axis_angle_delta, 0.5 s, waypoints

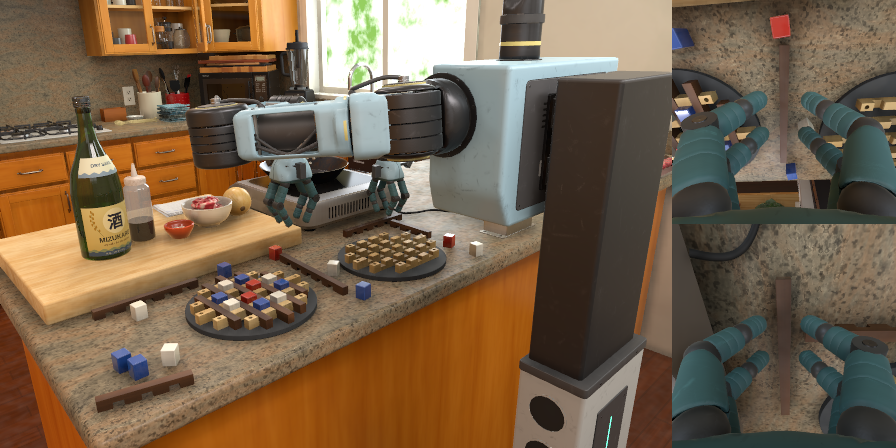R 543 -211 46, 0 1 -100, -100 -1 0, 28, tips 19 -22 131, 19 22 131, -19 22 131, -19 -22 131. L 470 155 120, 0 0 -100, -4 -100 0, 28, tips 19 22 131, 19 -22 131, -19 -22 131, -19 22 131. Base. Camera -426 784 469, 73 -61 -32, -65 -76 -2

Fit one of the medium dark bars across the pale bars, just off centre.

right position: 0.0 8.5 -1.5; rotation: -0.44 -0.66 0.61 0.7; gripper: 2.8; thumb: 0.0 0.0 0.0; index: 0.0 0.0 0.0; middle: 0.0 0.0 0.0; ring: 0.0 0.0 0.0
left position: 0.0 0.0 0.0; gripper: 2.8; thumb: 0.0 -0.1 0.0; index: 0.0 0.0 0.0; middle: 0.0 0.0 0.0; ring: 0.0 0.0 0.0
base: 0.0 0.0 0.0
